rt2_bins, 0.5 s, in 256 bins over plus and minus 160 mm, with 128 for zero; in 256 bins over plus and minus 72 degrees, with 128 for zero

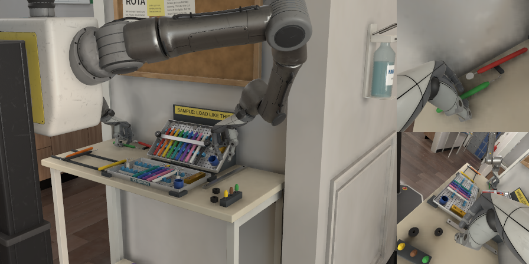R 474 -271 116, 0 0 -100, 0 100 0, 6, tips 16 33 134, 18 62 135, 7 48 68, -11 46 60. L 658 370 3, 0 -15 -99, -100 0 0, 8, tips 17 -33 122, 18 -68 123, 7 -47 81, -11 -44 71. Camera -645 -1021 545, 77 59 -25, 60 -80 -1

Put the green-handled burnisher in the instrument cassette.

0 128 128 128 128 128 128 242 128 128 128 128 128 128 128 128 128 128 128 128 128 128 128 128 128 128 255 128 123 127 129 132 127 129 128 126 128 128 126
